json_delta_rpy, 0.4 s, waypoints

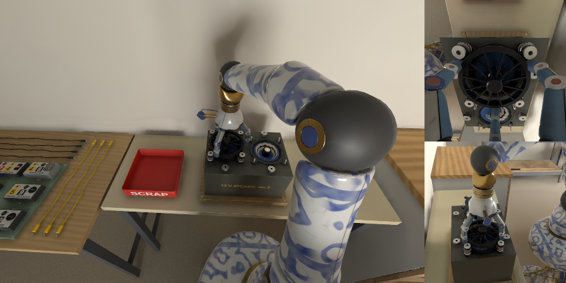R 481 125 228, 1 0 -100, 87 -50 0, 123, tips 0 -71 147, 60 34 147, -59 34 147. Base. Camera 20 155 711, 69 4 -73, 5 -100 0

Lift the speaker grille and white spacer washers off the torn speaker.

{"arm": {"position": {"x": 0.4, "y": 2.4, "z": -4.6}, "rotation": {"roll": 0.1, "pitch": -0.1, "yaw": 0.0}, "grip": 0.84, "thumb": {"thumb_x": 0.0, "thumb_y": -0.2, "thumb_z": 0.0}, "index": {"index_x": 0.0, "index_y": -0.5, "index_z": 0.0}, "middle": {"middle_x": -0.1, "middle_y": -0.6, "middle_z": 0.0}}, "base": {"forward": -0.1, "left": 0.0, "turn_left": 0.0}}
